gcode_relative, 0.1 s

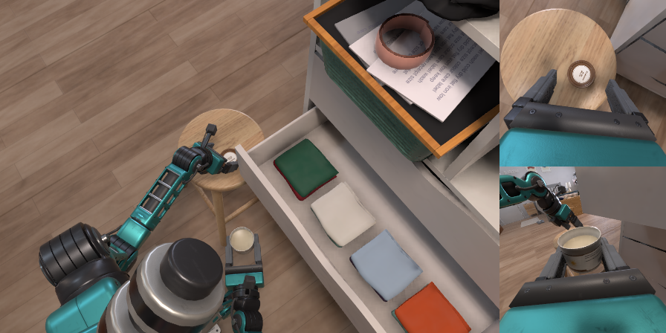R 324 184 583, 51 85 -9, 86 -52 0, 62. L 425 448 519, 52 16 -84, 29 -96 0, 93. Camera 245 -85 1721, 17 35 -92, 82 -57 -6

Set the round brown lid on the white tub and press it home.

T1 G91 G1 X0.0 Y0.0 Z0.0 A0.0 B0.0 C0.0 S52.1
T2 G91 G1 X0.0 Y0.3 Z-0.6 A-0.1 B0.1 C0.1 S92.6
